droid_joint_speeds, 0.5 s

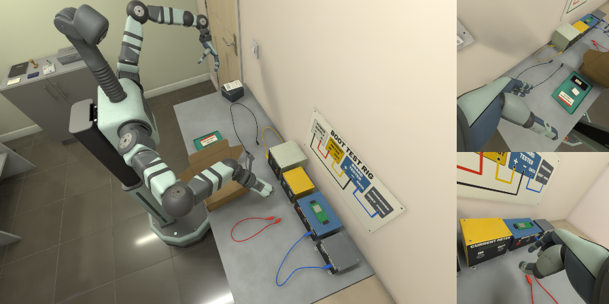R joints 115 75 46 113 48 47 5, 504 -436 170, 41 12 -90, 47 -88 10, 13, tips 13 21 104, 13 57 105, 5 37 63, -8 34 55. L joints 150 28 0 88 -8 -66 -1, 473 250 372, -61 -42 -67, -79 23 57, 81, tips 13 10 103, 18 -89 104, 3 -89 105, -11 -90 102. Torso joints 807. Base. Camera 273 -797 1034, 13 58 -81, 93 -34 -10

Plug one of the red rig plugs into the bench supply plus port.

[-0.35, -0.12, -0.06, -0.17, 0.09, 0.14, 0.88, 0.83, 0.000, 0.000, 0.000, 0.000, 0.000, 0.000, 0.000, 0.000, 0.000, 0.000, 0.000, 0.000, 0.00, 0.00, 0.00, 0.00, 0.00, 0.00, 0.00, 0.00, 0.000, 0.000, 0.000, 0.000, 0.000, 0.000, 0.000, 0.000, 0.000, 0.000, 0.000, 0.000, 0.000, 0.000, 0.000, 0.000]
